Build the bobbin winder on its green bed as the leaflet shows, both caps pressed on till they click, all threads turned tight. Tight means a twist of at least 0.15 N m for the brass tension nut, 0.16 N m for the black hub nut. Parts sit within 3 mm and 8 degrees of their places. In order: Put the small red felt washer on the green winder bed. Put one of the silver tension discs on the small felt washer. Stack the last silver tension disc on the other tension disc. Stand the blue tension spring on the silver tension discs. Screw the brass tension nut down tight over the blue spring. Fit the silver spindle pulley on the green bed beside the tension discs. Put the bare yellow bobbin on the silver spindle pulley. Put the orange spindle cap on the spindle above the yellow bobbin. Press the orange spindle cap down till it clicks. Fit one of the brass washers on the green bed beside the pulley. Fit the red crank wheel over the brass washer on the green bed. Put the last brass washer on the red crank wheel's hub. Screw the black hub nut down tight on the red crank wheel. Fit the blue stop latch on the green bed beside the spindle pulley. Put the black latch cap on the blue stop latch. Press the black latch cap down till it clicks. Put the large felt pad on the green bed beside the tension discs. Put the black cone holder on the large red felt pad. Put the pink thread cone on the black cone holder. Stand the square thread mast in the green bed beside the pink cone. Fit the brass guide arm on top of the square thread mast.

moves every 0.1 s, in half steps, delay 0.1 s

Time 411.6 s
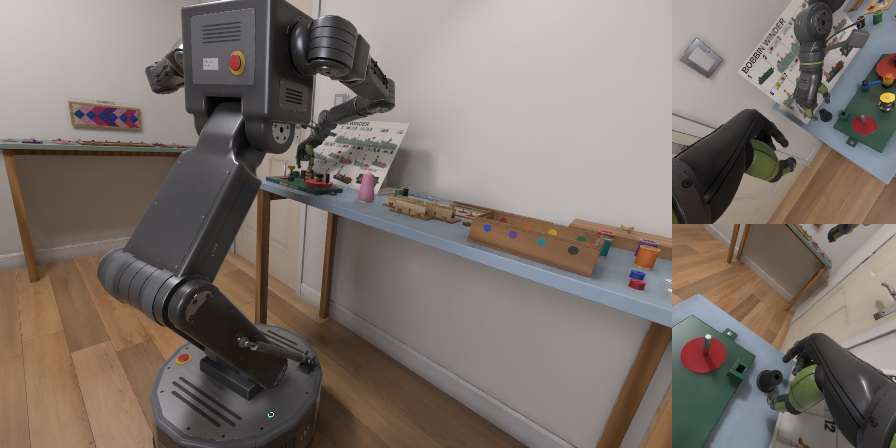C516 R467533579498600499428499569036t515512624i515582626m506544574r490540566l479539560e530466505 L430495588500600500406500466009t515470625i515436626m506457574r490460566l478461559e342465547

R500518497t500502500i500495500m499500500r500500501l500501500e493516500
R500512497i500495500m500500501e492514503
R499508496t500503500i500498500m500500501l500500501
Rt500504499i500495499m500500499r500500499l500500499
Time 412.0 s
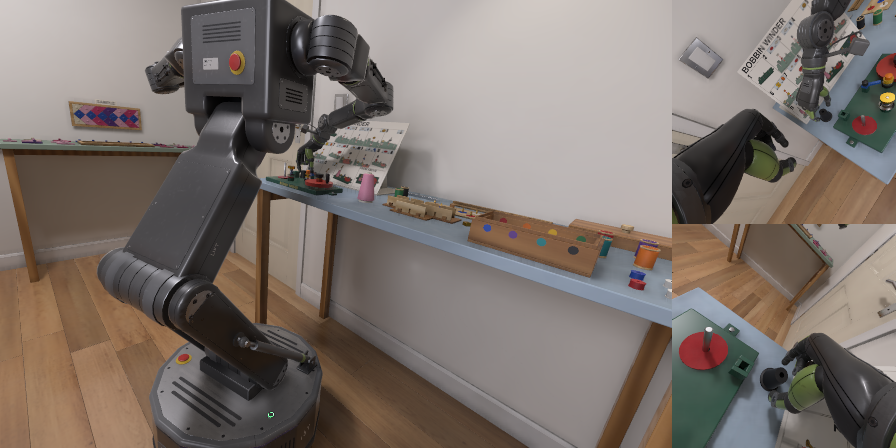C516 R467538579498600499428499569029t515515625i515576626m506543574r490540566l479540559e529469505 L430495588500600500406500466009t515470625i515436626m506457574r490460566l478461559e342465547

Rt500502500i500499500m500500501r499500500l500499500
Rm500500501
Rm500500501
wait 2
Rt500506500i500494500
R502498499
